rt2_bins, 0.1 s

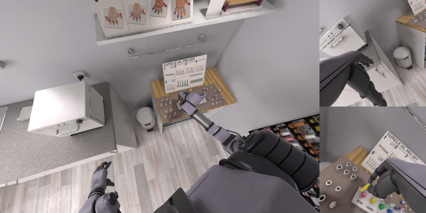R 410 -422 175, 1 0 -100, 93 -37 1, 0, tips 14 36 124, 21 55 125, 5 44 63, -12 41 57, -27 39 52. L 300 260 230, 0 0 -100, -97 26 0, 96, tips 15 12 123, 26 -105 124, 5 -106 125, -16 -106 122, -40 -102 103. Base. Camera 206 -37 960, 31 -25 -92, -63 -78 0

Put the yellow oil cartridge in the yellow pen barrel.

0 125 112 132 128 128 128 254 128 128 128 128 128 128 128 128 128 128 128 128 128 128 128 128 128 128 128 128 128 0 128 128 128 128 128 128 128 128 128 128 128 128 128 128 128 128 128 128
